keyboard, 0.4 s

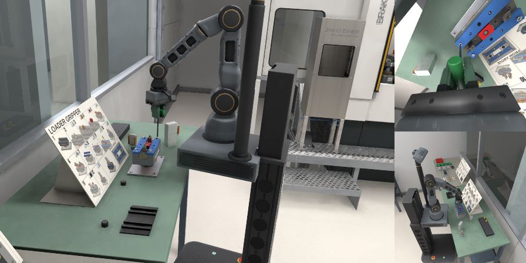R -136 445 1387, 0 100 1, -66 0 -75, 17. Base. Camera 1516, 2 34 94, 100 -6 0

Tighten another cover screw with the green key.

> a1 f7 s1 e2 x17
